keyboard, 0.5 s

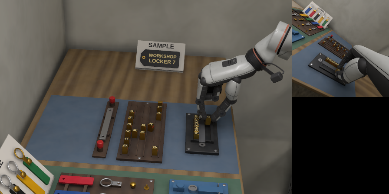R 199 747 1161, -16 99 1, -98 -16 11, 1, tips 21 50 176, 23 80 178, 9 64 89, -15 61 80, -31 60 72. Base. Camera 799, 1 51 86, 100 -3 0

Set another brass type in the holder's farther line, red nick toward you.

> f9 w4 e3 l1 x1
